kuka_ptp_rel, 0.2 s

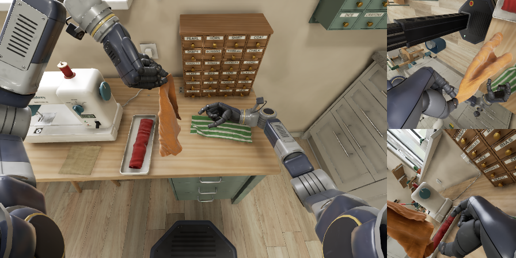R joints 32 40 -54 46 123 -75 -17, 526 -49 373, -47 88 -9, 88 47 0, 39, tips 15 9 124, 15 84 126, 6 44 75, -10 40 66, -21 39 60. L joints 36 84 -51 87 117 -106 -145, 447 74 634, 36 -75 -56, 85 1 53, 0, tips 15 -40 123, 17 -54 124, 6 -45 63, -10 -43 56, -22 -42 51. Torso joints 587. Base. Head 0 55. Camera 106 0 904, 57 0 -82, 0 -100 0

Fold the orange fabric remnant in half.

R: PTP_REL {A1 -1.50, A2 1.35, A3 -0.03, A4 -2.20, A5 0.63, A6 -2.65, A7 -0.71}
L: PTP_REL {A1 -0.38, A2 0.99, A3 -1.18, A4 -0.31, A5 1.88, A6 -0.28, A7 -2.50}
